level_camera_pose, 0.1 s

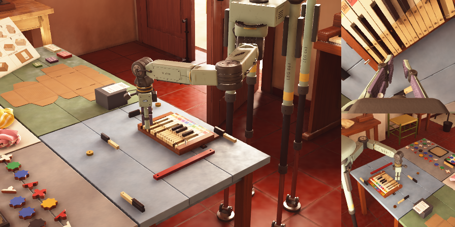R -126 929 1775, 1 100 1, 4 0 -100, 24. Base. Camera 999, -1 45 89, 100 3 0
R468732694501600501504500400024 B500500500

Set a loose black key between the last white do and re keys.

R452732692499600500467500406024
